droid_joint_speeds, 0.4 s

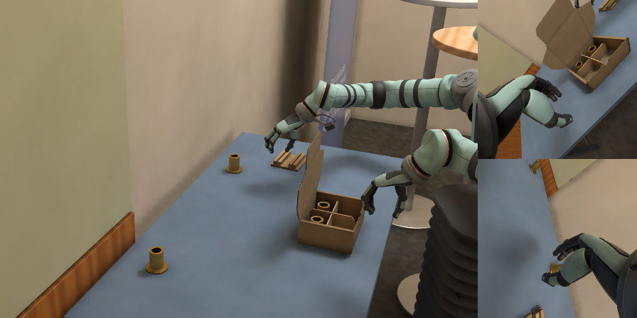R joints 63 53 -43 99 67 -84 52, 619 -199 107, 19 -17 -97, 93 36 12, 39, tips 13 14 104, 18 65 105, 3 65 105. L joints 45 98 -27 133 103 -67 51, 422 271 172, 0 0 -100, -91 42 0, 39, tips 13 -14 104, 18 -65 105, 3 -65 105. Torso joints 230. Base. Camera 765 1458 832, -2 -91 -42, -100 0 4

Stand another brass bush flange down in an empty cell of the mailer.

[0.28, -0.29, 0.00, -1.09, -0.11, 0.41, -0.59, 0.52, 0.000, 0.000, 0.000, 0.000, 0.000, 0.000, 0.000, 0.000, 0.000, 0.00, 0.00, 0.00, 0.00, 0.00, 0.00, 0.00, 0.52, 0.000, 0.000, 0.000, 0.000, 0.000, 0.000, 0.000, 0.000, 0.000, 0.000, 0.000, 0.000, 0.000]
